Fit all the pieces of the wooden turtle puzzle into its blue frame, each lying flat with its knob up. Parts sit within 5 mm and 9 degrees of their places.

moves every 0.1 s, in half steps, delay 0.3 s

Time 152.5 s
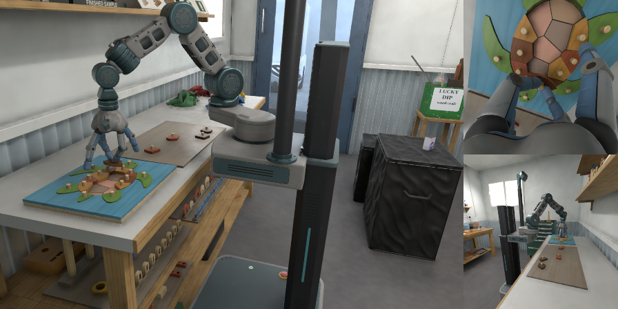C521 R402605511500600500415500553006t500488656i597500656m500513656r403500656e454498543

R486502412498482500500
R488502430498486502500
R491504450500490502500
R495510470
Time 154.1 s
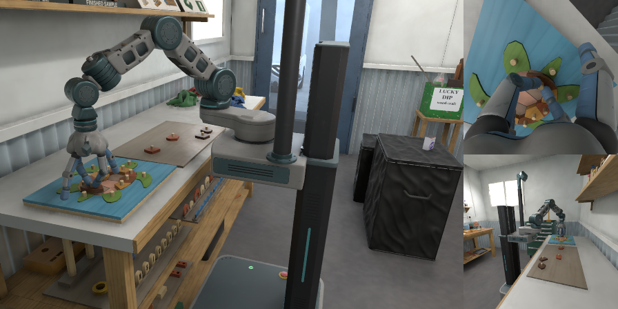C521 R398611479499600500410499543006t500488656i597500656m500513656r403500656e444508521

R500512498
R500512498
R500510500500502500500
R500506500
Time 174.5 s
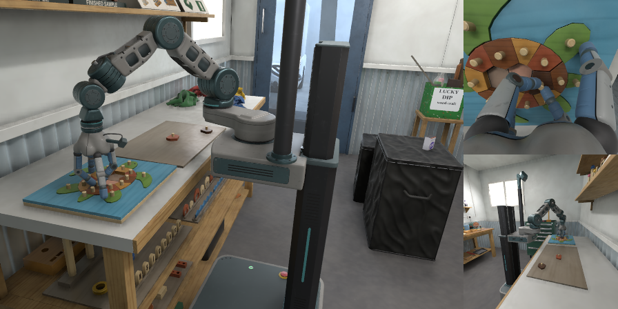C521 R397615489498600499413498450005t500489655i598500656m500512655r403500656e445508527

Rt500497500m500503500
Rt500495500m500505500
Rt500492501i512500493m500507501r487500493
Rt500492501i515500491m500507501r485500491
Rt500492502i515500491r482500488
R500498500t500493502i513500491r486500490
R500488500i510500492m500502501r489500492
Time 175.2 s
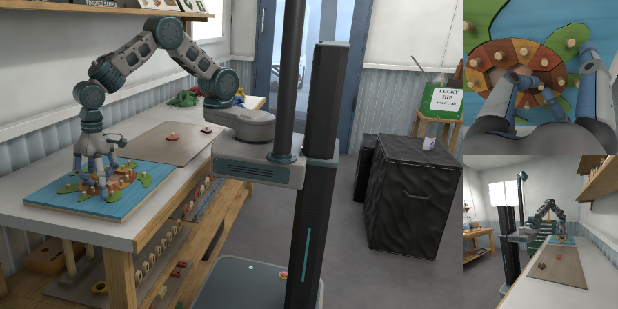C521 R397615489498600499413498450015t500484655i600500655m500517656r401500655e445509527

R500476502t500501500i509500493m500496499r492500494
R504470508t500509497i503500497m500488495r499500500
R509474520t500515494i498500502m500480490r505500504
R519480541t500499501i502500498m500504502r498500498
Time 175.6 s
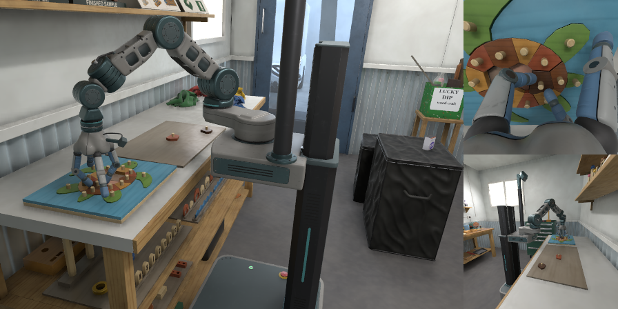C521 R397614489499600499413498450028t500475657i618500644m500522657r382500643e445508527

R528484561500502500500i503500497m500510504
R538490581500504500500
R545496593500506498500t500497501
R547498599500506498500
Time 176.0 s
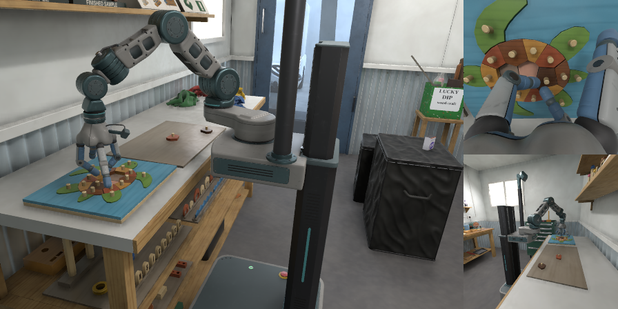C521 R400608495498600499413498450011t500483655i621500641m500513653r380500642e450502534

R547498601500506498500
R547500601
R547500601502504498500
R547500599502506498500
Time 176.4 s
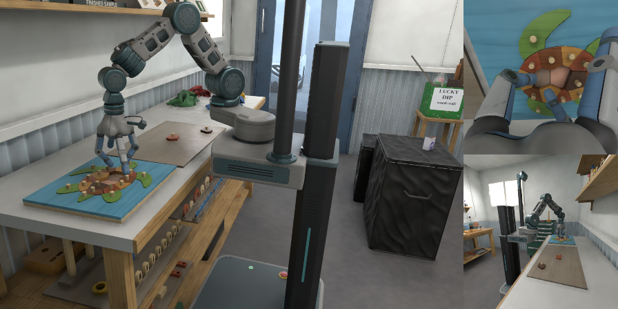C521 R408607513498600499412498453026t500477657i624500639m500522657r376500638e458497544

R547500599502506500500
R547500601500506500500e551490553
R545498601500506498500e551490551
R547500601e549492547
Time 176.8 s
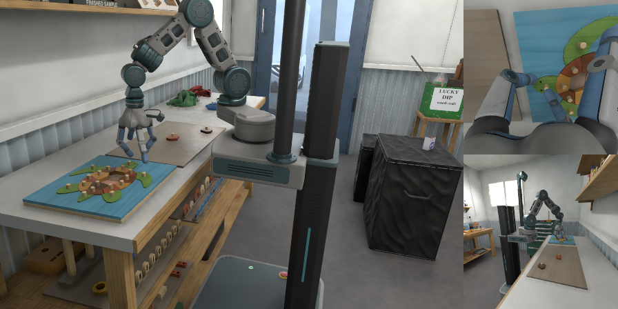C521 R419607535499600499410499457026t500477657i624500638m500522657r376500638e468493556

R545500599502504500500
R547500599502506500500
R547500601502506498500
R547500601500506498500
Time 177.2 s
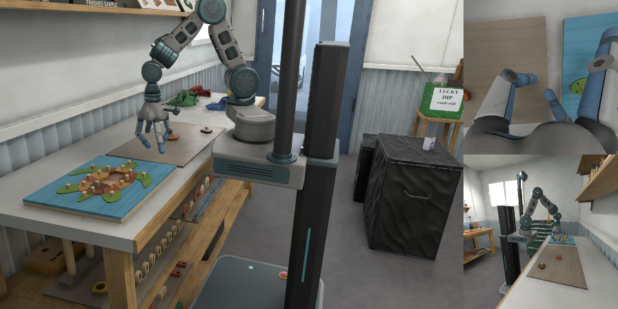C521 R430607559499600499408499460026t500477657i624500638m500522657r376500638e481490570

R547500599500506500500
R547500599502506500500
R545500599502506498500
R545500601
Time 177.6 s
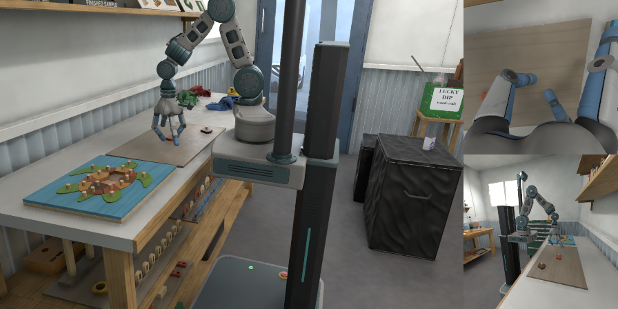C521 R439607578499600499407499463026t500477657i624500638m500522657r376500638e488489576

R547500601500504500500
R547500599502506500500
R547500599502506500500
R547500599502506498500e525514539
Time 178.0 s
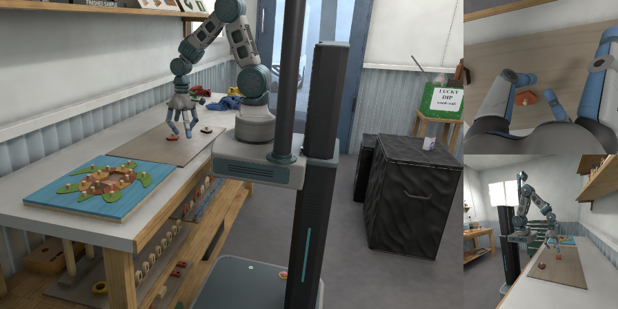C521 R450607603500600499406499467026t500477657i624500638m500522657r376500638e497489586

R547500599500506498500
R543500593500506500500
R538500585502504500500
R532502569502504500500
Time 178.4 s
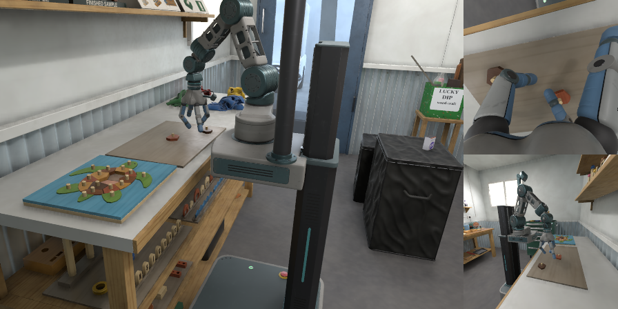C521 R459607622500600500404500471026t500477657i624500638m500522657r376500638e501491592

R525504551
R513508530502502500500
R506512516
R502516506
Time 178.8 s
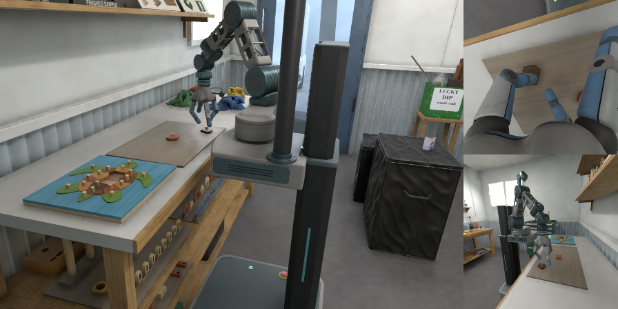C521 R469607641500600499403500474026t500477657i624500638m500522657r376500638e504495602

R502516502
R500510500
hold
R500500498
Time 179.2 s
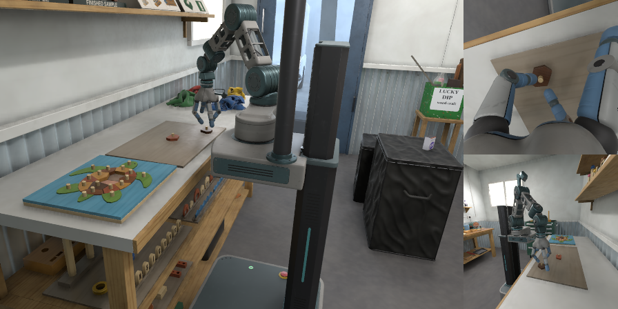C521 R470610644500600500403500475026t500477657i624500638m500522657r376500638e504496603

hold
hold
hold
R500514500t500505500m500496500
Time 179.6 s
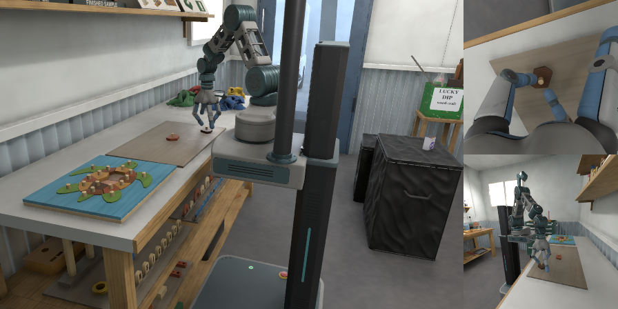C521 R470611644500600500403500475026t500477657i624500638m500522657r376500638e503496604

R500528500
R500524500t500505500m500496500
R500512500t500505500m500496500
Rt500504500m500496500
Rm500496500
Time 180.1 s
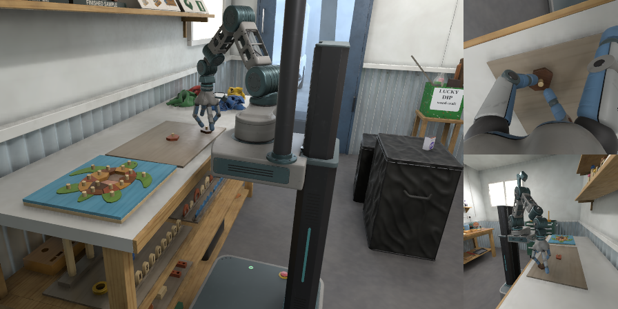C521 R470614644500600500403500475020t500481657i624500638m500520657r376500638e502498605

Rt500503498m500495498
R500496500t500511494i498500502m500484491r505500504
R500486500t500518490i494500505m500475484r507500506
R498474498t500518489i493500506m500473482
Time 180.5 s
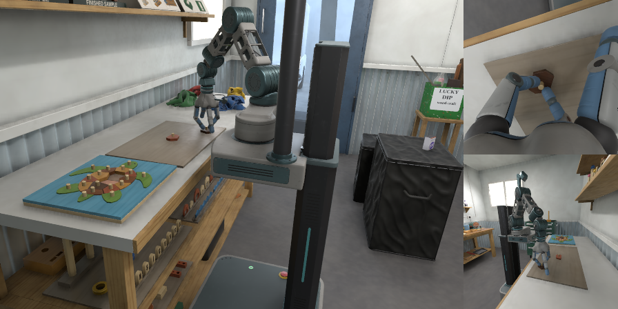C521 R470616644500600500403500475011t500486657i624500638m500516657r376500638e502498606

R496464492t500519488i493500506m500470480r507500505
R491460480500498500500i493500505r507500505
R479466459500494500500i493500505r507500505
R470476437500492498500i493500505r507500505
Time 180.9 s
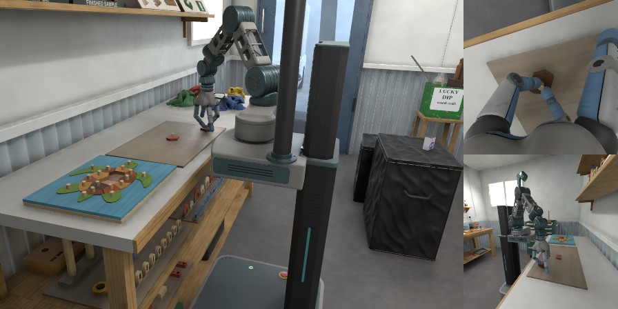C521 R470612644500600500403500475006t500489656i618500643m500514656r382500643e503496603

R460486419500492498500t500518489i493500505r507500505
R453492405498490500500i493500505m500471480r507500504e491488458
R451498399498488500500r507500504
R453500399498488500500i499500501r507500504
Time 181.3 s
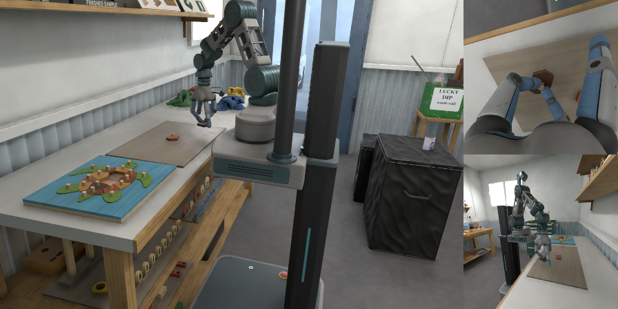C521 R466606636500600501404500471006t500489656i612500648m500513656r389500648e504492597

R449500399498488500500i503500498r507500503
R451500399500488500500
R451500399500488500500
R451500399498488500500
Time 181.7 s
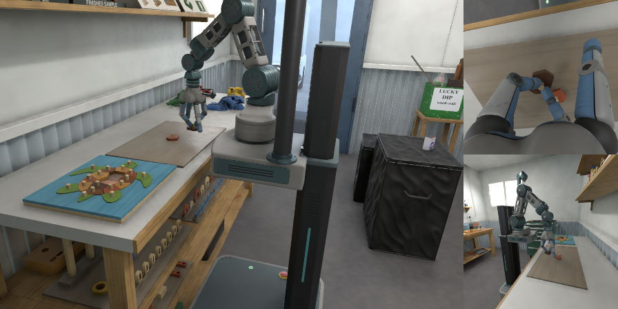C521 R456605615500600500407500464006t500489656i605500653m500513656r397500653e500490588

R451500399498490500500
R451500399498490500500
R451500399500488500500
R451500399500488500500
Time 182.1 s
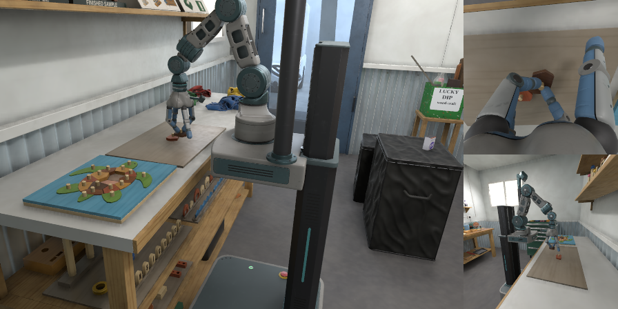C521 R444605590500600500411500455006t500489656i609500651m500513656r402500655e492488579

R451500399498488500500
R451498401498488502500e461512465
R451500401500488502500
R453500399500488500500t500517490r500500501
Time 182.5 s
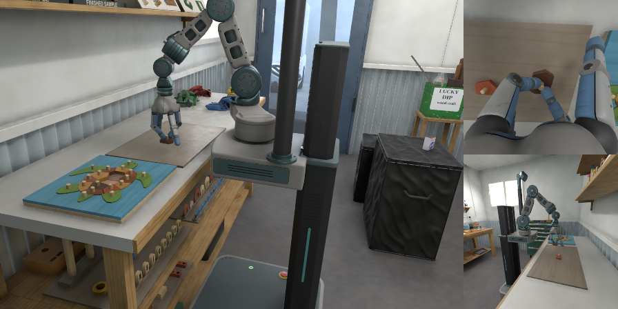C521 R434605571501600501414501449006t500489656i609500651m500513656r403500655e485488573

R451500397498488500500
R451500399498490500500
R453500401500490500500
R451500401500488502500
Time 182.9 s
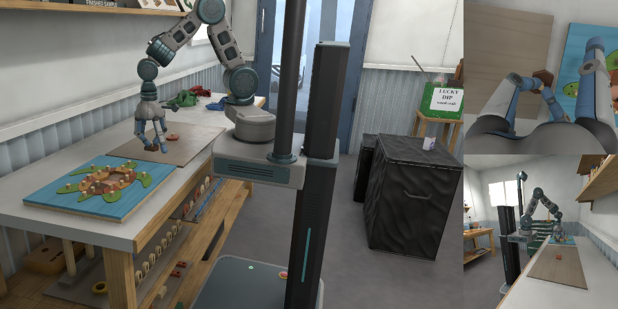C521 R424605549500600501419501441006t500489656i609500651m500513656r402500655e475491564

R453500405498488502500
R458500415498490502500
R468502433500492500500
R475506449
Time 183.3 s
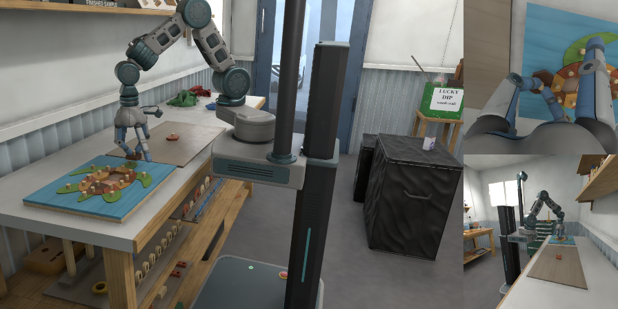C521 R412605525500600500425501434006t500489656i609500651m500513656r402500656e461495549

R485512470500498502500
R492516486498498502500e490518492
R498520494
R500520500
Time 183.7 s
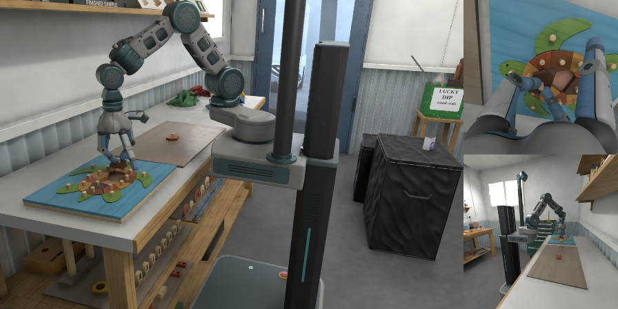C521 R406606512501600501428501431006t500489656i609500651m500513656r402500656e455498543

R500514500
hold
hold
hold
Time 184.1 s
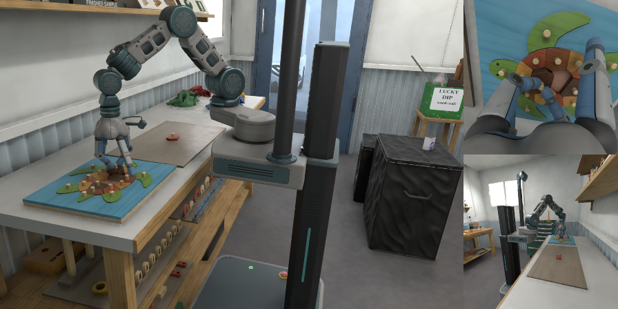C521 R405610510500600500429500430006t500489656i609500651m500513656r402500656e453501541

R500502502
R502504502500502500500
R502506502
R500506500
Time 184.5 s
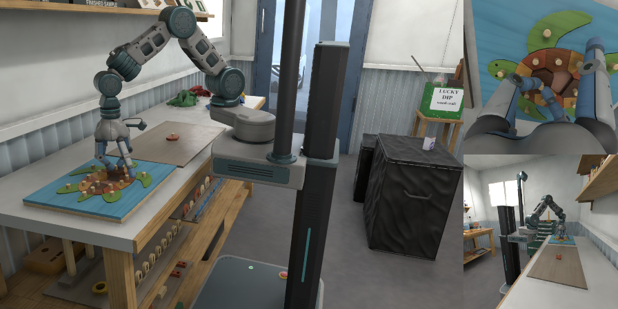C521 R405610510500600500429500430006t500489656i609500651m500513656r402500656e453501541

R500508500
R500510500
R500512500
R500512502
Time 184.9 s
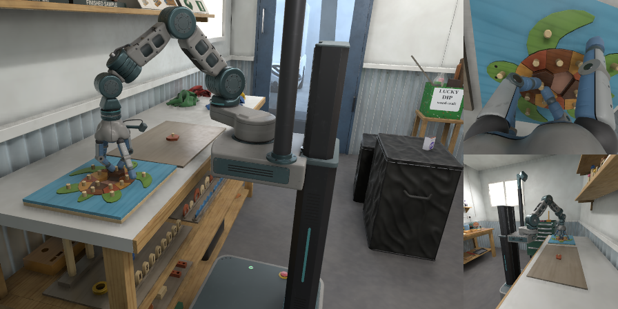C521 R405612510500600500428500431006t500489656i609500651m500513656r402500656e453502541

R500510502
hold
R500502500
hold
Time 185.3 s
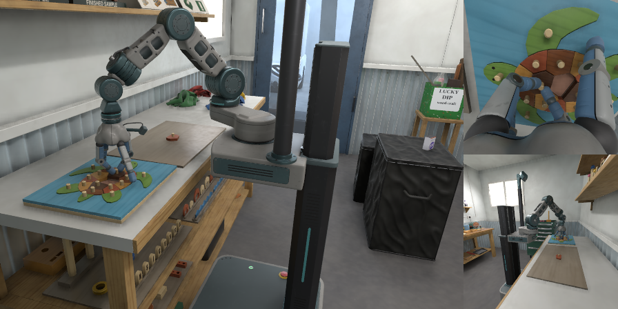C521 R405614510500600500428500431006t500489656i609500651m500513656r402500656e452503540

hold
hold
Rt500508496m500485492
Rt500500499m500499500
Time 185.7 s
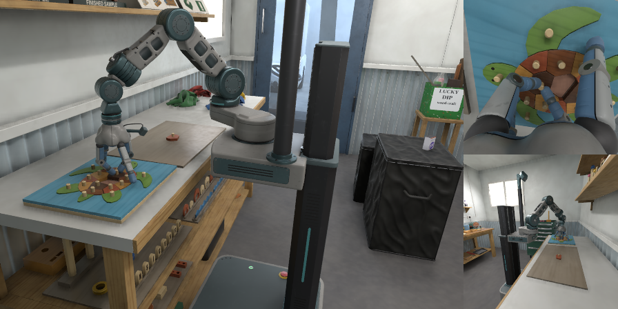C521 R405615511500600500428500431006t500489656i609500651m500513656r402500656e452503540

Rt500498500m500502500
Rt500496500m500504500
Rt500493500i504500497m500507500r492500496
Rt500492501i507500495m500508501r485500491
Rm500505501r482500488
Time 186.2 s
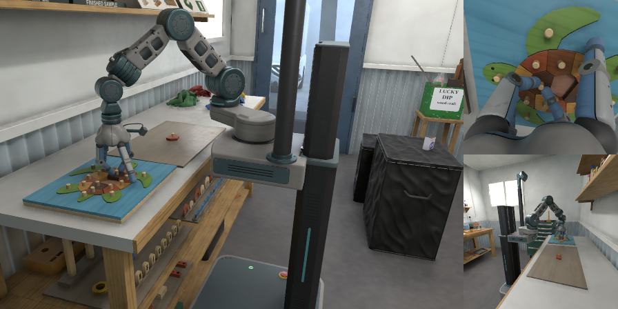C521 R405615510500600500428500431010t500486656i609500651m500515657r402500656e452503540

Ri506500495m500503501r483500488
R500492500i506500495m500502501r487500490
R500480500i507500494m500502501r491500493
R502472504i507500494m500501500
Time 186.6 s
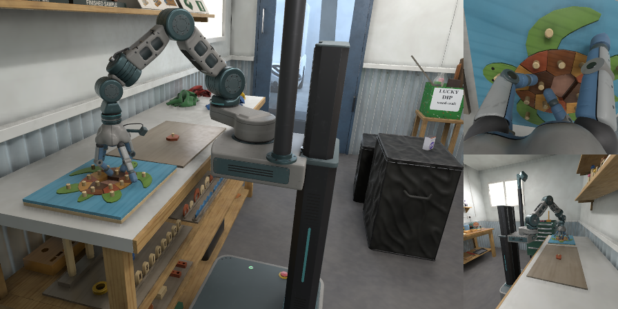C521 R405615511500600500428500431024t500479657i614500646m500521657r388500648e452503540

R504474514500502500500r497500497
R509478532500506500500i503500497
R517484552500510500500
R522488575500514500500i501500499
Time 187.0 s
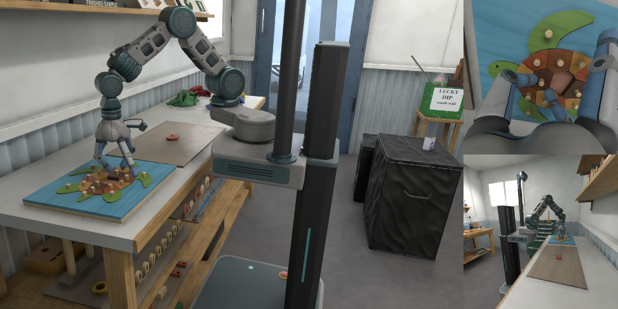C521 R405610511500600500428500431026t500478657i622500640m500523658r377500639e453501541

R525494593500516500500
R527498603500518500500
R529498605500520500500
R531500605500520498500
